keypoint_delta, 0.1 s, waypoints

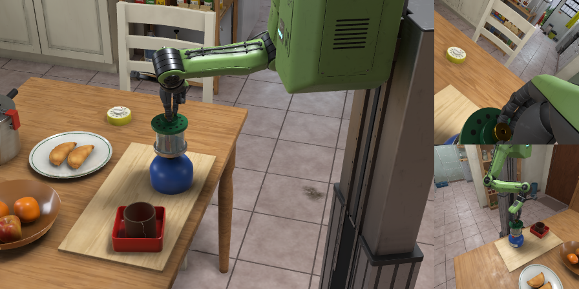R -115 840 1379, -3 100 0, 13 1 99, 17, tips 13 30 124, 24 64 125, 6 60 125, -10 41 57. Base. Camera 1086, 1 56 83, 100 -1 0

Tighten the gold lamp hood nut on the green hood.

R506500499483500521489500491t503507498i499496499m500498499r500500500 B500500500
